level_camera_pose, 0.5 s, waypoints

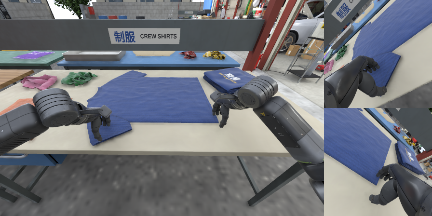R 246 375 405, 0 100 -1, 1 1 100, 61, tips 15 9 124, 21 84 126, 4 85 125, -12 86 122, -28 87 109. L -231 377 339, 0 100 0, -1 0 -100, 60, tips 15 -9 124, 21 -84 126, 4 -85 125, -12 -85 122, -28 -87 109. Base. Head 0 24. Camera 1219, 0 62 79, 100 0 0
R561594351500600499501501600061t500500500i500500500m500500500r500500500l500500500 L442594335500600500499500400060t500500500i500500500m500500500r500500500l500500500 B500500500 E500500

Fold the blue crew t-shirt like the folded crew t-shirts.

R558597360500600500501500600061t500499500r500499500 L435598332500600500499500400060m500499500l500499500
